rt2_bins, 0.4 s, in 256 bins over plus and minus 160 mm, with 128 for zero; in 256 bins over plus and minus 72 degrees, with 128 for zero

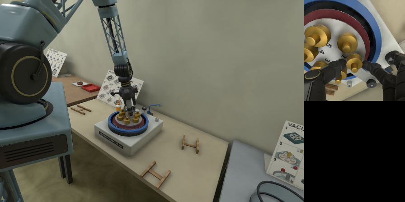R 545 333 154, 22 -5 -97, 37 93 3, 37, tips 0 -32 176, 30 95 176, 0 29 178, -30 94 176. Base. Camera 162 -456 630, 52 75 -41, 85 -51 13

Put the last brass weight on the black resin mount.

0 128 127 129 128 128 128 174 128 122 128 128 140 122 128 134 128 128 140 122 128 128 128
